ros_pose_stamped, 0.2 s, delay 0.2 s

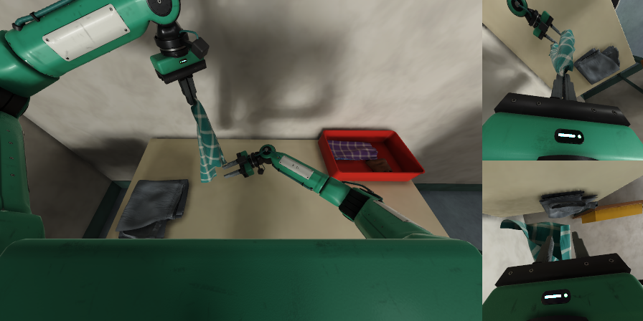R 524 70 170, -21 91 -36, -98 -22 0, 38. L 539 141 539, -2 -5 -100, -65 76 -3, 3. Base. Head 0 54. Camera 129 1 816, 58 0 -82, 0 -100 0
right_pose: {position: {x: 0.5240, y: 0.0698, z: 0.1695}, orientation: {x: -0.644, y: 0.514, z: 0.443, w: 0.353}}
right_gripper: {position: 0.0384}
left_pose: {position: {x: 0.5394, y: 0.1407, z: 0.5386}, orientation: {x: 0.344, y: -0.939, z: 0.021, w: 0.016}}
left_gripper: {position: 0.0030}
base: {forward: 0.0000, left: 0.0000, turn_left: 0.000}
head: {pan: 0.001, tilt: 0.951}

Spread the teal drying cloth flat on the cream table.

right_pose: {position: {x: 0.5212, y: 0.0901, z: 0.1636}, orientation: {x: -0.644, y: 0.514, z: 0.443, w: 0.353}}
left_pose: {position: {x: 0.5393, y: 0.1406, z: 0.5387}, orientation: {x: 0.343, y: -0.939, z: 0.021, w: 0.016}}
left_gripper: {position: 0.0019}
base: {forward: 0.0000, left: -0.0001, turn_left: 0.000}
head: {pan: -0.002, tilt: 0.952}
